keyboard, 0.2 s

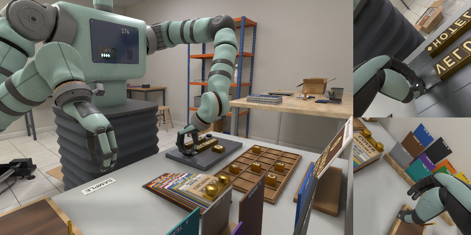R -142 161 345, 1 100 0, 76 0 -65, 33, tips 12 16 104, 18 62 105, 4 62 105. L 37 268 645, 0 100 0, 84 0 -54, 15, tips 19 -25 104, 18 -53 105, 8 -52 105. Base. Camera 303, 0 22 98, 100 0 0

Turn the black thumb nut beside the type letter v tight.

L> d1 r1 e5 x15
